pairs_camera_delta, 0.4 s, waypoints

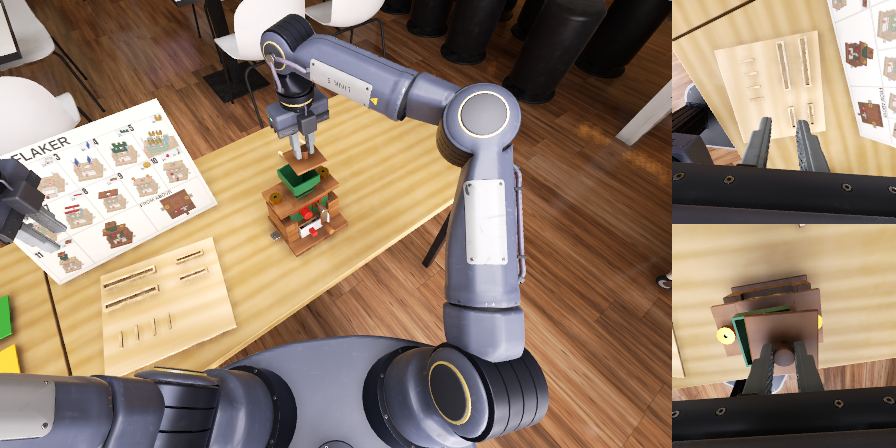R -71 -162 679, 2 54 84, 85 -45 28, 20. L -460 19 503, 0 53 85, -16 -84 53, 25. Base. Camera 732, 0 -54 -84

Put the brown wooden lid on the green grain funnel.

R: position x=-18 y=+20 z=+1 rotation rx=+0.0 ry=-2.1 rz=-3.4 grip=-20 | L: position x=+0 y=+0 z=+0 | base forward=+0 left=+0 turn_left=+0.0
